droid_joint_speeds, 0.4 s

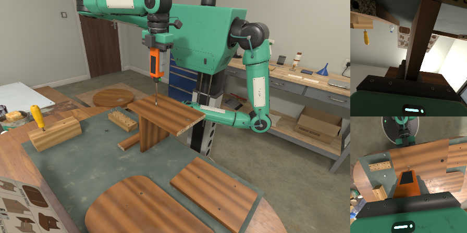R joints 101 16 -86 109 -77 94 -83, 450 26 566, -1 -1 -100, 7 100 -1, 42. L joints 1 23 -66 113 -81 -64 88, 430 26 298, 100 -8 2, 8 100 0, 16. Torso joints 813. Base. Camera 970 473 772, -71 -47 -53, -59 81 6

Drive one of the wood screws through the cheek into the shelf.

[-0.01, 0.00, 0.00, 0.00, -0.01, 0.00, 0.00, 0.71, 0.00, 0.00, 0.00, 0.00, 0.00, 0.00, 0.00, 1.00, 0.000, 0.000, 0.000, 0.000]
